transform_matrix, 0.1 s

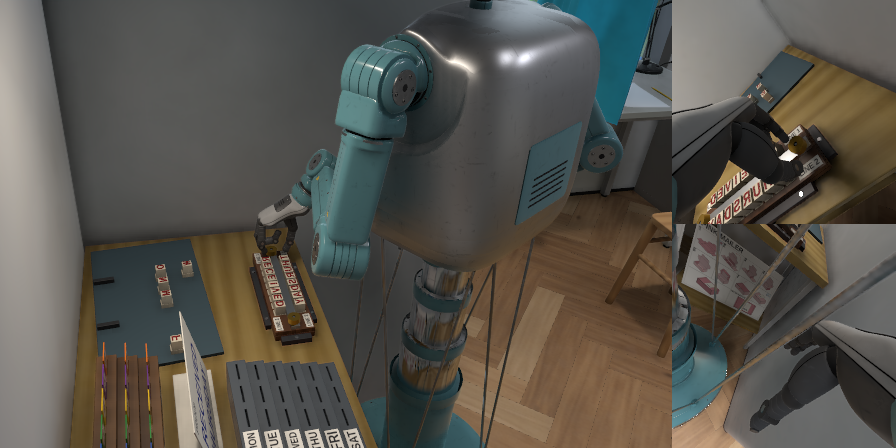R 161 -151 -5, -11 -10 -99, 76 63 -15, 96, tips 15 -12 123, 21 106 124, 4 106 125. L 319 201 52, 0 0 -100, -49 -87 0, 19, tips 15 -23 124, 15 -71 125, 6 -44 74. Base. Camera -578 987 869, 57 -63 -53, -71 -70 7
right matrix: -0.640 0.760 -0.112 0.161 0.768 0.633 -0.098 -0.151 -0.004 -0.149 -0.989 -0.005; gripper: 0.096; thumb: 0.015 -0.012 0.123; index: 0.021 0.106 0.124; middle: 0.004 0.106 0.125
left matrix: 0.871 -0.492 0.001 0.319 -0.492 -0.871 -0.002 0.201 0.002 0.001 -1.000 0.052; gripper: 0.019; thumb: 0.015 -0.023 0.124; index: 0.015 -0.071 0.125; middle: 0.006 -0.044 0.074
base: 0.000 0.000 0.000

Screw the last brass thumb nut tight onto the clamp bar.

left matrix: 0.914 -0.405 0.000 0.332 -0.405 -0.914 -0.002 0.200 0.001 0.001 -1.000 0.050; gripper: 0.020; index: 0.015 -0.070 0.125
